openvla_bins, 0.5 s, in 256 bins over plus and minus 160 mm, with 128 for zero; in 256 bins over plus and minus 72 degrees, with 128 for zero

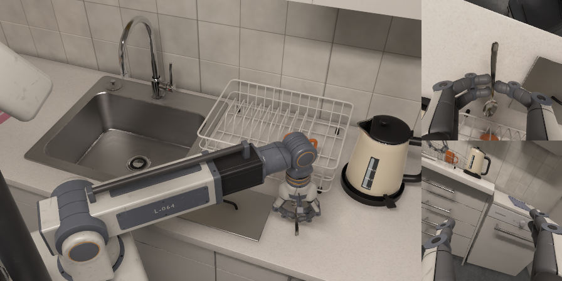R 454 628 832, 36 -58 73, 84 -14 -52, 126, tips 0 -75 146, 12 74 147, -12 74 147. L 226 203 1207, 10 74 66, -99 0 15, 3, tips 0 12 129, 12 -9 130, -12 -7 131. Camera 1028, -3 -74 -67

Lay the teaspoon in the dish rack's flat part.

128 128 128 128 128 128 255 128 128 128 128 128 128 128 128 128 120 100 127 118 104 104 0 128 128 128 128 128 128 128 128 128
